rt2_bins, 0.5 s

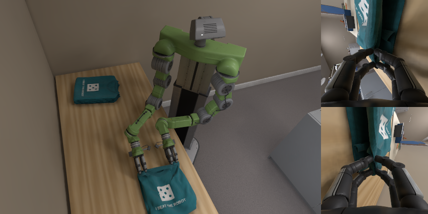R 611 -66 854, 63 63 -45, 32 32 89, 0, tips 19 -9 146, 18 6 147, -18 5 147, -18 -11 145. L 466 84 853, 63 63 -45, -32 -32 -89, 0, tips 18 6 147, 18 -10 148, -18 -3 147, -18 12 145. Base. Camera 1151 173 2100, -64 -21 -74, -39 92 8

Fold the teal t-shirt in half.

0 123 122 126 128 130 128 255 128 128 128 128 128 128 128 128 128 128 128 128 120 121 126 127 128 128 255 128 128 128 128 128 128 128 128 128 128 128 128 128 128 128
